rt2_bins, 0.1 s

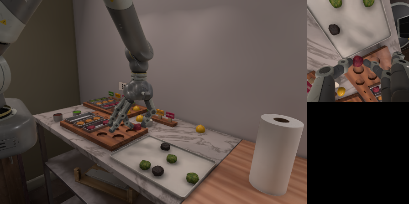R 516 -28 87, -2 1 -100, -94 35 2, 29, tips 0 -27 176, 30 106 172, 0 25 177, -30 103 173. Base. Camera 85 -621 392, 63 73 -28, 76 -65 3

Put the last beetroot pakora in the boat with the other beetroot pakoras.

0 122 146 128 128 128 128 231 128 128 128 128 128 128 128 128 128 128 128 128 128 128 128
